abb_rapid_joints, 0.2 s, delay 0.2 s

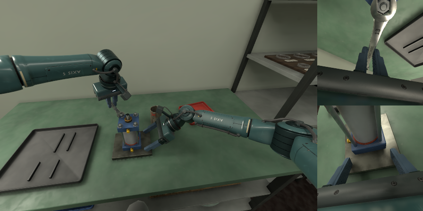R joints 64 34 -84 82 -61 45 -67, 495 -10 29, 0 80 -59, 100 0 0, 85. L joints 103 19 -107 74 -95 80 -95, 595 125 160, 29 19 -94, -49 87 2, 12. Torso joints 410. Base. Camera 110 -10 502, 79 -10 -60, -13 -99 0
T_ROB_R: MoveAbsJ [63.5,33.8,-83.6,81.5,-61.3,45.1,-67.0], vmax, fine, tool0;
T_ROB_R: g_MoveTo 85.3;
T_ROB_L: MoveAbsJ [102.6,18.6,-107.2,74.2,-94.9,80.1,-95.3], vmax, fine, tool0;
T_ROB_L: g_MoveTo 12.5;
Set_torso [409.8];
Set_base [0.0,0.0,0.0];

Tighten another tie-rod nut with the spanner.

T_ROB_R: MoveAbsJ [62.7,32.7,-85.6,79.4,-63.2,45.1,-67.1], vmax, fine, tool0;
T_ROB_L: MoveAbsJ [100.8,17.2,-104.9,71.4,-94.6,74.6,-113.4], vmax, fine, tool0;
T_ROB_L: g_MoveTo 0.2;
Set_torso [408.1];
Set_base [0.0,-0.1,0.0];
